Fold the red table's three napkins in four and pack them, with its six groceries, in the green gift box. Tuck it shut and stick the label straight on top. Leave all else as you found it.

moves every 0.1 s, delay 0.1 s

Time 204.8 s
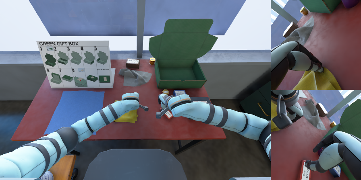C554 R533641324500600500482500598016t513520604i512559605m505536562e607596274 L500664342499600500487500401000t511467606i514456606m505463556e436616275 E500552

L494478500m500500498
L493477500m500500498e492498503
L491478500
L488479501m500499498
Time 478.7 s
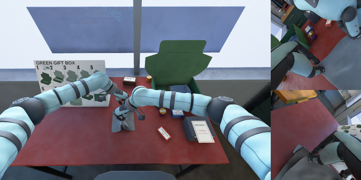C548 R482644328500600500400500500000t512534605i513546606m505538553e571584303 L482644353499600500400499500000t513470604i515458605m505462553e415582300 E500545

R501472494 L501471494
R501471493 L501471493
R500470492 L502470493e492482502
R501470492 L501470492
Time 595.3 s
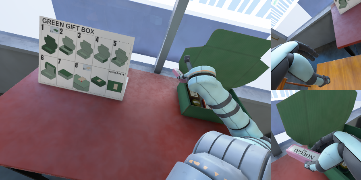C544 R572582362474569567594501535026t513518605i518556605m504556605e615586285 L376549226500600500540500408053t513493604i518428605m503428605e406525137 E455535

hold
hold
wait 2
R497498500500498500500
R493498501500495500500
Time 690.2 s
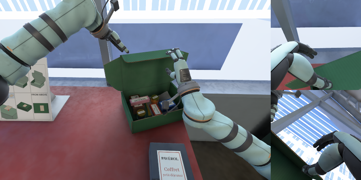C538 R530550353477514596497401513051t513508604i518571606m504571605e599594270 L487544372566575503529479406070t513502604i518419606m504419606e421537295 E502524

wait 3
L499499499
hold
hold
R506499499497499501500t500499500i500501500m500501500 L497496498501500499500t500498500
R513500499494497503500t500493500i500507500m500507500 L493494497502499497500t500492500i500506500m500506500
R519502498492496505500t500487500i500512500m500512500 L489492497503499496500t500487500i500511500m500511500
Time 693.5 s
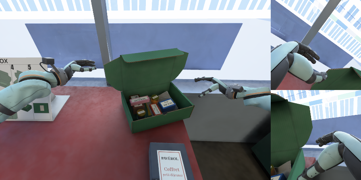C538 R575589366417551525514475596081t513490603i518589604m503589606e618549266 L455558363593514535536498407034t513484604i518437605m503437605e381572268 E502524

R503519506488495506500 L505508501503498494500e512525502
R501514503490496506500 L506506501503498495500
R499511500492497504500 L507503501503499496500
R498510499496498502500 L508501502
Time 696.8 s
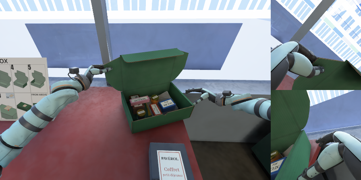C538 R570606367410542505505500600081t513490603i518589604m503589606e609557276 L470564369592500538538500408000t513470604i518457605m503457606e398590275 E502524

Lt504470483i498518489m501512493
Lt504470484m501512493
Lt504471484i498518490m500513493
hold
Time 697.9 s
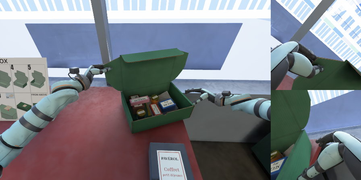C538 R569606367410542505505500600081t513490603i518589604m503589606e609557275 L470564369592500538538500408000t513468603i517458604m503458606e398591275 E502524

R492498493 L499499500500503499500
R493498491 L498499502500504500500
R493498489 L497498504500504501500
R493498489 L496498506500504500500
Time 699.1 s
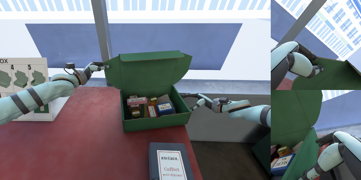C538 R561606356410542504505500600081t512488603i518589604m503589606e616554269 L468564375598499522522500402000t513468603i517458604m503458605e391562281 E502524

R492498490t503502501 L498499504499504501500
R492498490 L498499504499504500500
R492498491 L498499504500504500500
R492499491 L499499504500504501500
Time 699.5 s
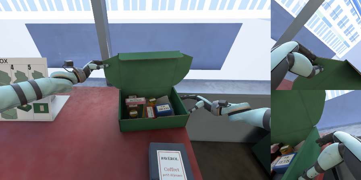C538 R558606353410542505505500600081t513490603i518589604m503589606e618554266 L466564377599499516516500401000t513468603i517458604m502458605e394551283 E502524

R492498491 L499499504500504501500
R491498491 L499499504500504500500i499517491m502513492
R491499492 L499499504499505500500
R492498492 L499499504499504500500
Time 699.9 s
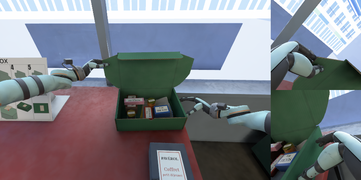C538 R555606349410542505505500600081t513489603i518589604m503589606e619555264 L466564380600500509509501400000t513468603i517458604m503458605e398548286 E502524

R493498493 L500499503500503500500
R494499495 L500499502500502500500
R496499497 L500499500500501500500
hold
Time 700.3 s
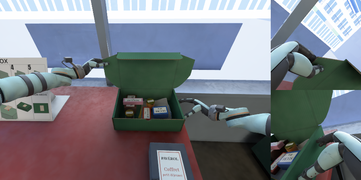C538 R552606347410542505505500600081t513490603i518590604m503589606e620555263 L466564381600500504504500400000t513468603i517458604m504458605e402547289 E502524

hold
R503497502500500501500t501504501i500493502m500497500
R508495506500500502500t500509501i500487502m500492500
R515492510500500502500t499511501i500485501m500489500 Lm501514491
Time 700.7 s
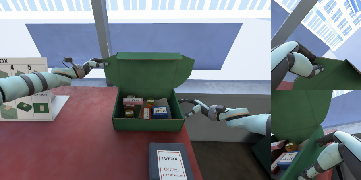C538 R553606347409542505505500600081t513491604i518588604m503589606e620555263 L466564382600500504504500400000t513468603i517458604m504458605e402547289 E502524

R520489512499500503500t499513500i500489500m500489500
R522486513500500504500t499511500i500491500m500489500
R521485514500501505500t500511500i500489500m500488500
R521483514500502506500t500511500i500490500m500488500
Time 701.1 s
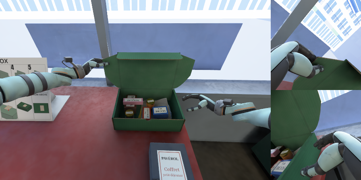C538 R561602352407537505505500600058t513505605i518573606m504576606e619553265 L466564382600500504504500400000t513468603i517458604m504458605e402547289 E502524

R522479515501502507500t500504500i500497500m500490500
R522477515501502507500t500503500i500497500m500495500
R521476515501502507500t500503500m500497500
R518474515501503506500
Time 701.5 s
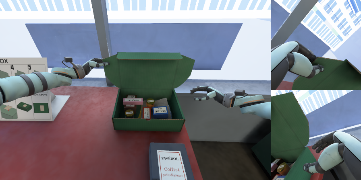C538 R569595359405529507507500600040t513513605i518565606m504565606e618552267 L466564381600500504504500400000t513468603i517458604m504458605e402547289 E502524

R516474515501503507500t501511498i500492498m500495499
R513474514501502507500t500501500i500499500m500499500
R508474514501502507500i500501500
R502473514501502507500
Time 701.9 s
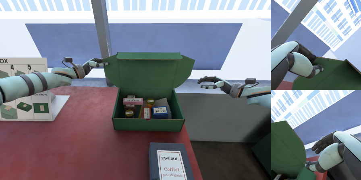C538 R578582367402518510510500599028t513520604i518559605m504561605e615551270 L466564381600500504504500400000t513468603i517458604m504458605e402547289 E502524

R497472513501501507500t500498500m500501500
R493472513501500507500
R490474512501501507500
R488480509501501506500
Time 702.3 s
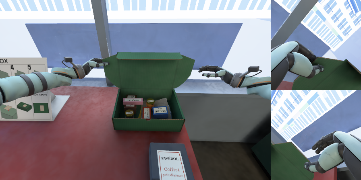C538 R577571373401507511511500599034t513516605i518563605m504562605e611550274 L466564381600500504504500400000t513468603i517458604m504458605e402547289 E502524

R488488505500500505500
R487493503500500503500
R487496501
R486497500
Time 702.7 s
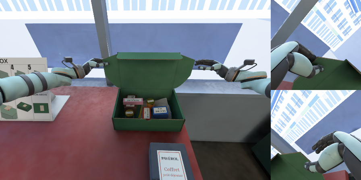C538 R572565377401500512512501599034t513516604i518563605m504562605e608550277 L466564381600500504504500400000t513468603i517458604m504458605e402547289 E502524

R485497500
R484497500
R483498500
R486498500
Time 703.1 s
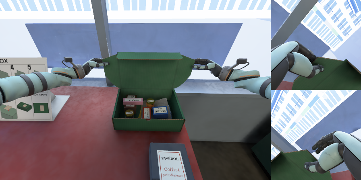C538 R566564377401500512512501599034t513516604i518563605m504562605e607549277 L466564381600500504504500400000t513468603i517458604m504458605e402547289 E502524

R490498499
hold
hold
R500499499 Li499516491m501514490
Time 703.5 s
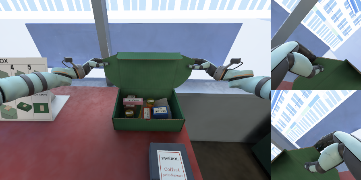C538 R561564378401500512512501599034t513516604i518563605m504562605e607549278 L466564381600500504504500400000t513468603i517458604m504458605e402547289 E502524

hold
Rt500503500i500497500m500497500
R500498498t500505500i500495500m500495500
Rt500505500i500495500m500495500 Li498515492
Rt500505500i500494500m500495500
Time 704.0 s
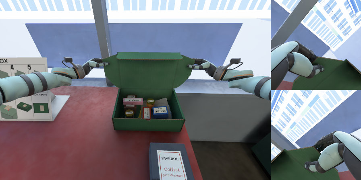C538 R561564378401500512512501599030t513518604i518561605m504560605e607549278 L466564381600500504504500400000t514468603i518458604m504458605e402547288 E502524

Rt500504500i500494500m500495500
Rt500504500i500494500m500495500
Rt500504500i500494500m500495500
Rt500504500i500494500m500495500
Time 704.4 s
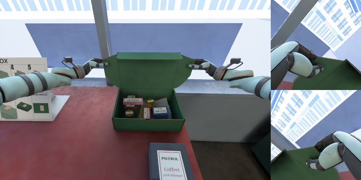C538 R561564378401500512512501599019t513523604i518554606m504554605e607549278 L466564381600500504504500400000t514468603i518458604m504458605e402547288 E502524

Rt500504500i500494500m500495500
Rt500504500i500494500m500494500
Rt500505500i500494500m500494500
Rt500505500i500494500m500494500
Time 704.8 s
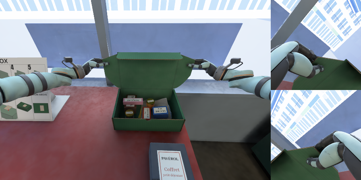C538 R561564378401500512512501599008t513527605i518547606m504548606e607549278 L466564381600500504504500400000t514468603i518458604m504458605e402547288 E502524

Rt500505500m500495499
Rt500503499i500496499m500499499
Rt501515494i499489495m500496497
Rt503527486i498481490m500492495
Rt504532482i497478487m501490494
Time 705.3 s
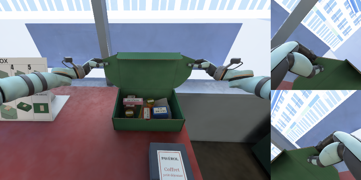C538 R561564378401500512512501599000t513531604i518542605m504543605e607549278 L466564381600500504504500400000t514468603i518458604m504458605e402547288 E502524

Rt504530483
Rt504530483i497477487m501490494
hold
hold
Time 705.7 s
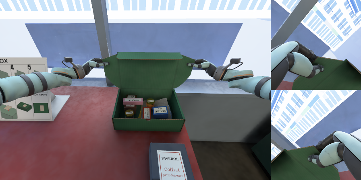C538 R561564378401500512512501599000t513533604i518542605m504543604e607549278 L466564381600500504504500400000t514468603i518458604m504458605e402547288 E502524

R500499498500503500500 L500499498500497500500
R500499498500506500500 L500499498500494500500
R500499497500509500500 L500499497500491500500
R500499497500511500500 L501498496500488500500
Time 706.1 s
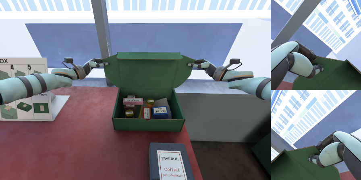C538 R561564378402500518518501598000t513533604i518542605m501542604e608549276 L466564381599500510510500401000t514468603i518458604m504458605e400547288 E502524

R500499497500511500500 L502498496500487500500
R500499497500511500500 L504498496500488500500
R499499498500510500500 L509497494500491500500
R498499498501509500500 L503498494500492500500e516574492
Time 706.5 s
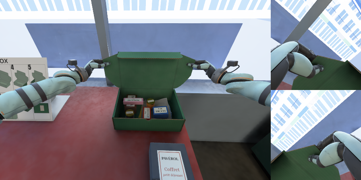C538 R561564378406500535535501594000t513533604i518542605m501542604e614553271 L467564381596501528528500404000t514467603i518458605m504458605e395560283 E502524

R496499497501509500500 L498498496501491499500e523564493
R494499496500510500500 L498498496501489499500e527551494
R495499494500511500500 L500498495500487499500e530543495
R497499494501513500500 L500498495500486499500e532537496
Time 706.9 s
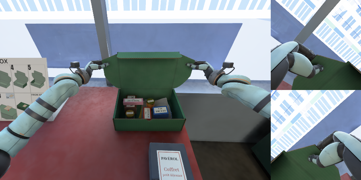C538 R560564377412501547547501588000t513533604i518542605m501542604e615567268 L466564379591501541541500409000t514467603i518457605m504458605e401588279 E502524

R499499494501514501500 L501498495501486499500e533531496
R499499494500515501500e471548499 L501498495501486499500e533526496
R499499494500515500500 L501499494500486499500e533522496
R499499494501514500500 L501499493500486499500e533519496
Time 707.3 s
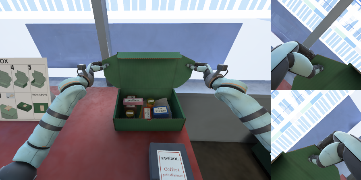C538 R560564375423501564564501577000t513532604i518542605m501542604e607590266 L466564378581500559559500419000t514467603i518457605m504458605e415602277 E502524

R498499493501514500500 L502499493500485500500e533517495
R498500493501515500500 L502499493500485500500
R500499502500496500500 L499498500500500500500
hold
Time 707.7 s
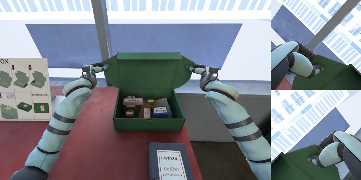C538 R559564373434501575575500566000t513532604i518541605m502542604e595602267 L467564377576500565565500424000t513467603i518457605m504458605e422606276 E502524

hold
hold
hold
hold
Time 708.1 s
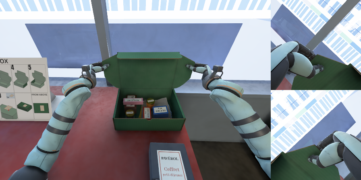C538 R560564374429501570570501571000t513532604i518541605m502542604e600597266 L467564377576500565565500424000t513467603i518457605m504458605e422606276 E502524

Rt504531483i497476486 Lm501516490
L499499499
R500500500e498496499 Le502496497
Re497492497 L499500499e503492495
Re495491495 Le503490493
R500501499e493491494 Le503488492
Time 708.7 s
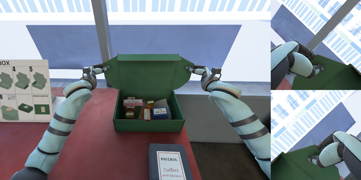C538 R560566376429501570570500571000t513532604i518541605m502542604e600598267 L467566378576500565565500424000t513467603i518457605m504458605e422607276 E502524

Re492489493 Le503485491
Re491486493 Le504483490
Re490485493 Le505481490
Re489484493 Le505480490
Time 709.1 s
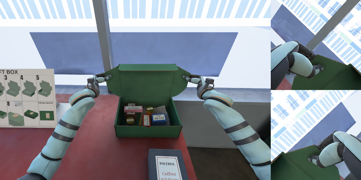C535 R560575380429501570570500571000t513532604i518541605m502542604e598602268 L467575383576500565565500424000t513467603i518457605m504458605e423610277 E502524

Re489484493 Le506480490
Re489484494 Le507480491
Re488484495 L500500499e507480492
Re488483496 Le507480493
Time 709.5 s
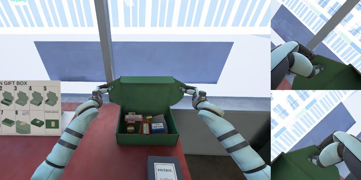C533 R560587387429501570570500571000t512532604i518541605m502542604e595606271 L467587390576500565565500424000t513467603i518457605m504458605e425613279 E502524

R500500499e489484496 Le507481494
Re490486497 L499499499e507483495
Re491488498 Le506485496
R500499499e492490499 Lt505472485m501516489e506488497
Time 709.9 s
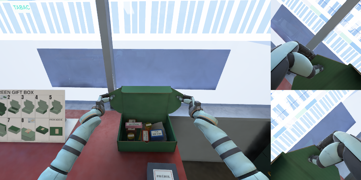C530 R560596392429501570570501571000t512532604i518541605m502542604e591609274 L467596395576500565565500424000t513467603i518457605m504458605e428614281 E502524

Re493492500 L500498499e505491498
Le504494500
hold
hold
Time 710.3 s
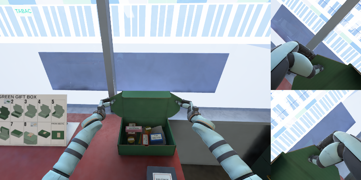C529 R561601394429501570570501571000t513532604i518541605m502542604e589610275 L468601397576500565565500424000t514467603i518457605m504458605e429615282 E502524

E500501
E499513
E496536
E493556
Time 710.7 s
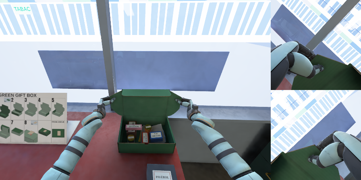C531 R560601395429501570570501571000t513532604i518541605m502542604e589609276 L467601398576500565565500424000t514467603i518457605m504458605e429614282 E502526

E492559
E494541
Lm501517488
Rt503531483i497475485m503490495
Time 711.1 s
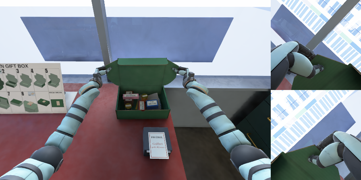C544 R555596398427501568568501573000t513532604i518541605m502542604e588604280 L462596398574500567567500426000t514467603i518457605m504458605e428610281 E500538

hold
hold
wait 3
Le495496502
Le488492504
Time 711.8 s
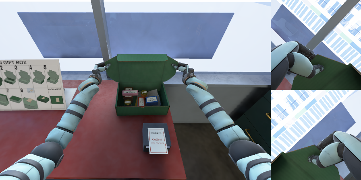C545 R555595398426501568568501574000t512532604i518541605m501542605e588604280 L462595398574500567567500426000t514467603i518457605m504458605e427609281 E500539

Le486490505
Le485490505
Rm503489494 L500498498500499500500e487491505
R500499498500503500500 L500498498500497500500e496496503
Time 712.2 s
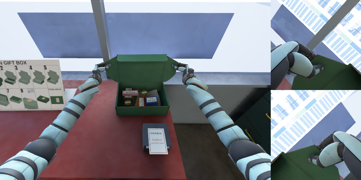C544 R555596398426501568568501574000t512532604i518541605m501542605e587604280 L462596398574500568568500426000t514467603i518457605m504458605e421606283 E500539

R499499497501506500500 L501498497500494500500e505502500
R499499496501508500500m502491495 L502498495500492500500
R499499494501510500500 L502498494500490500500
R500499493501511500500 L502498494500488500500
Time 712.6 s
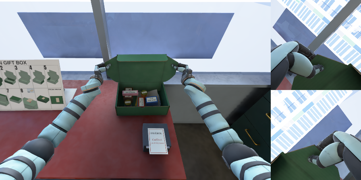C545 R555596398430501571571500570000t512532604i518541605m503542605e582608278 L462596397570500572572501430000t514467603i518457605m504458605e421606282 E500539

R499499493501512500500m501492495 L503498493500488499500
R498498493501512500500 L504498492500489499500
R496498492501511500500m500494496 L505498492500490500500
R494498491501510500500m499496497 L506498492500490500500
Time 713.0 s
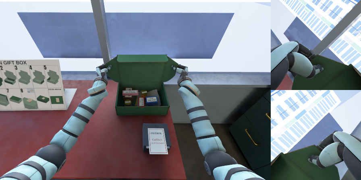C545 R554596395443501582582500557000t512531604i518541605m505541605e568615275 L463596395556500583583500444000t514467603i518457605m504458605e431612279 E500539

R493498491501510500500 L507498491500490500500
R492498493501508500500m500493496 L508498492500493500500
R492498494500505500500e482500497 L508498494500495500500
R491498495500503500500e491500498 L509497494t505473486m502518487
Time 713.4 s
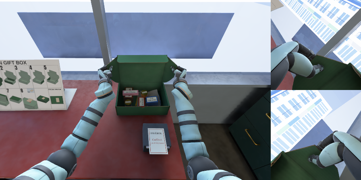C545 R552596392455500589589500545000t513533604i518542605m504543605e553617272 L465596392545500589589501455000t514466603i518457605m504457606e440614277 E500539

R489497495501502500500i497474484m500491495e491500498 L511497495500498500500
R488497495501502500500e491500499 L512498496500498500500
R488498496e492499499 L512498496500498499500
R490498497501501500500m502488493e495499500 L510498497
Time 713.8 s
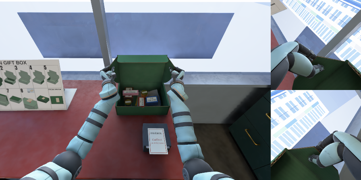C545 R549596390459501591591500541000t512533604i518542605m502543605e550618271 L468596390541500591591501459000t514467603i518457605m503458605e444615276 E500539

R492498498 L508498498
R493498499
Rm500492496 Lt505471484i498514493m502516489
Rm499494497
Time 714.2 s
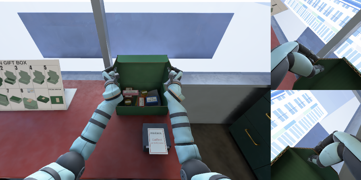C545 R547596390461500592592500539000t513532604i518542605m505542605e548618270 L470596389540500592592500460000t514468604i518458604m503458605e446615275 E500539

hold
Rt502522489i498481490m501495497 L503498500t503479490i499510495m501512492
R496497498500496500500t500507498i499494498m501498499 L505498498500502500500t501494498i500503499m500504498
R496498497500494500500t500499500i500501500m501500500e519502501 L507498496500504500500t500501500i500499500m500499500
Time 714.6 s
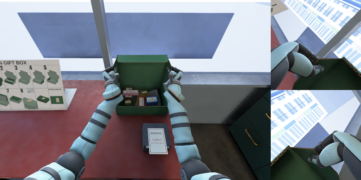C544 R547596390461500592592500539000t513532604i518542605m503543605e548618270 L471596389540500592592501460000t514468604i517458604m503458605e446615275 E500539

R496497497501493500500t500499500i500501500m500501500e523502501 L507498496500506500500t500501500i500499500
R495497497501493500500t500499500i500504501m500502500e521501502 L505498497500507500500t500501500i500498500m500498500
R495497498500493500500t500499500i500503500m500502500 L504498497500507499500t500502500i500498500
R495498497500492500500t500495500i500509500m500507500 L503498497500507499500t500506500i500493500m500492500
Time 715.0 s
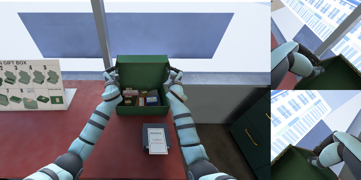C545 R546596389453500589589500547002t512530604i517544606m504545605e556619270 L473596388546500589589501454002t514470604i518455605m503455605e444616274 E500539

R496498497500492500500t500488499i500516497m500511499 L502498497500508500500t500513500i500486499m500490498
R496498497500492499500t500482499i500521496m500517499 L502498497500508500500t500516500i500480498m500483498
R496498497501491500500t500481500i500525494m500521498 L503498497500508500500t499518500i499474497m501479498
R497498496500491500500t500482500i500522498m500524497 L503498496500509500500t499518500i499474498m501476498
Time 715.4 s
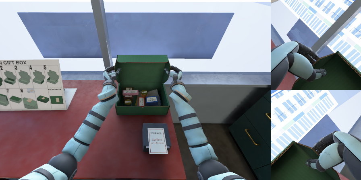C545 R545596388444500583583500556025t512520604i517558604m504557605e564619270 L474596387555500583583500445025t513480604i518442605m503443605e439616274 E500539

R498498496500491500500t500483500i500514501m500529495 L502498496500509500500t499519500i500482501m502471496e480496503
R498498496500490500500t501485500i500513503m500530494 L501499497500509500500t500517500i500487502m501472494
R498498496500490500500t500485499i500509502m500521496 L500499497500509500500t500515499m501475494e484496502
R498498496500491500500m500504503 L501498496500510500500m499494502
